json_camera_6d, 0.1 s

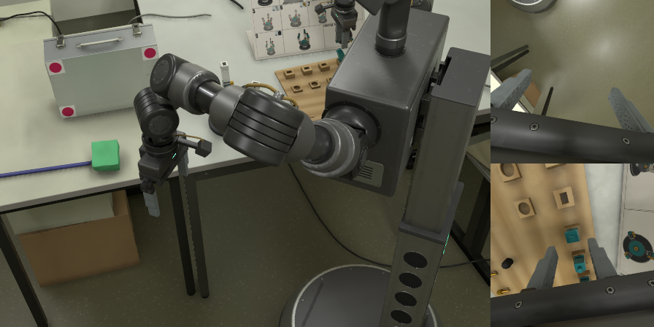R 333 -424 2333, 3 70 71, -28 -68 68, 44. L -155 53 1371, 3 70 71, -42 66 -63, 110. Base. Camera 1494, -3 -70 -71
{"right": {"position": [0.333, -0.424, 2.333], "rotation": [-0.960, 0.221, -0.174, -0.279, -0.678, 0.680], "gripper": 0.044}, "left": {"position": [-0.155, 0.053, 1.371], "rotation": [0.907, 0.281, -0.315, -0.421, 0.657, -0.625], "gripper": 0.110}, "base": [0.000, 0.000, 0.000]}

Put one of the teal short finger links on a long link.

{"right": {"position": [0.333, -0.422, 2.336], "rotation": [-0.957, 0.227, -0.180, -0.287, -0.676, 0.679], "gripper": 0.044}, "left": {"position": [-0.155, 0.053, 1.371], "rotation": [0.907, 0.281, -0.315, -0.421, 0.657, -0.625], "gripper": 0.110}, "base": [0.000, 0.000, 0.000]}
